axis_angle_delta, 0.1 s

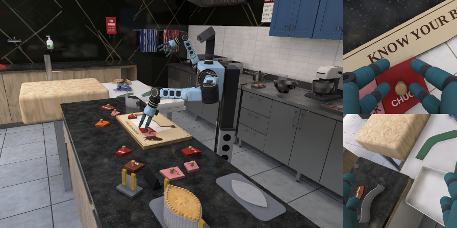R 398 -466 406, 80 -8 -60, -41 -80 -44, 112, tips 19 -66 131, 19 66 131, -19 66 131, -19 -66 131. L 454 379 55, 39 0 -92, 2 -100 1, 25, tips 19 21 131, 19 -21 131, -19 -21 131, -19 21 131. Base. Camera 258 1689 612, 2 -94 -34, -100 -4 3

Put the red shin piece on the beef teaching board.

right position: 0.0 0.0 0.0; rotation: -0.08 -1.00 0.01 0.1
left position: 0.7 2.1 3.7; rotation: 0.12 -0.30 -0.94 1.4; gripper: 2.7; thumb: 0.0 0.1 0.0; index: 0.0 -0.1 0.0; middle: 0.0 -0.1 0.0; ring: 0.0 0.1 0.0
base: 0.0 0.0 0.0
